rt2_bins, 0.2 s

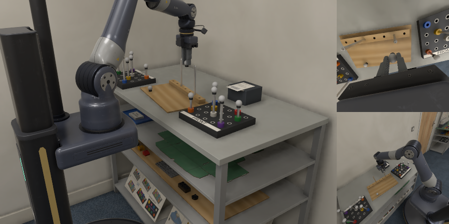R 555 162 196, 0 0 -100, 0 -100 0, 23. Base. Camera -286 -1011 556, 49 78 -39, 84 -54 -2

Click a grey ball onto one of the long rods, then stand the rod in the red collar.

0 146 119 145 128 128 128 225 128 128 128
